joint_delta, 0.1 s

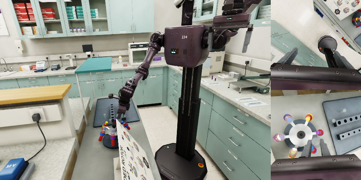R joints 32 8 -35 67 -6 -100 76, 575 -179 170, 5 -44 -90, -71 -65 28, 24. L joints -7 144 20 100 -84 54 117, 422 355 608, 0 0 -100, 0 -100 0, 110. Torso joints 942. Base. Camera 1098 518 684, -66 -66 -36, -70 72 -5

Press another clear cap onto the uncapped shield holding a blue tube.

R517475494460497517490491 L501500501501499500501500 B500500500
